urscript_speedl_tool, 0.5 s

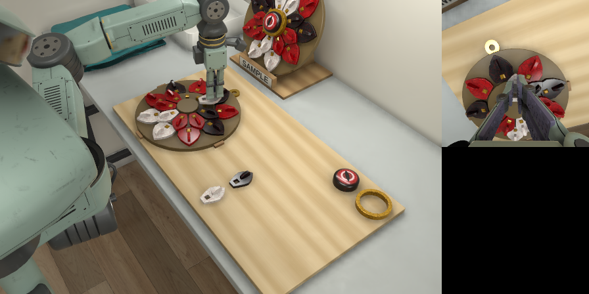R -29 706 922, 0 100 0, 25 0 -97, 6. Base. Camera 787, -1 71 71, 100 2 0

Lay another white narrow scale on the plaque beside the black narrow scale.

speedl(in_tool([0.000, 0.000, 0.028, 0.00, 0.00, 0.00]), a=5)
rq_move(247)
set_base([0.000, 0.000, 0.000])
